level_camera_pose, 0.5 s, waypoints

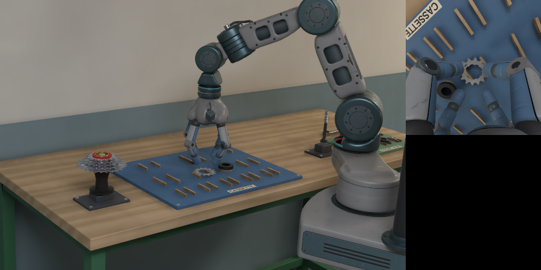R 37 551 1690, 0 100 0, -73 0 68, 48, tips 0 -34 157, 33 0 157, 0 34 158, -33 0 157. Base. Camera 605, 1 28 96, 100 -5 0
R509638673500600500427500568048t500500500i500500500m500500500r500500500 B500500500

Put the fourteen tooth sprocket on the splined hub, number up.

R509645672500600500427500568049r499500500
